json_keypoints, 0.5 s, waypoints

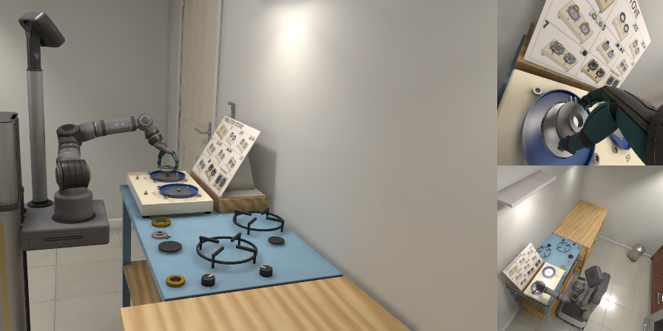R 447 239 107, 1 -1 -100, 77 -63 2, 64, tips 12 0 104, 18 77 105, 3 77 105. Base. Camera 52 -1647 605, 37 90 -24, 93 -36 7
{"arm": {"points": [445.4, 240.3, 227.1, 414.6, 265.9, 106.4, 479.6, 212.6, 107.8], "thumb": [12.4, -0.1, 104.2], "index": [18.1, 76.6, 105.1], "middle": [3.3, 76.6, 104.7]}, "base": [0.0, 0.0, 0.000]}

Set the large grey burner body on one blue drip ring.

{"arm": {"points": [448.3, 232.2, 201.5, 421.2, 253.1, 81.3, 474.8, 209.1, 81.6], "thumb": [13.4, 18.4, 104.1], "index": [17.2, 65.8, 105.1], "middle": [3.2, 70.7, 104.7]}, "base": [0.0, 0.2, 0.000]}
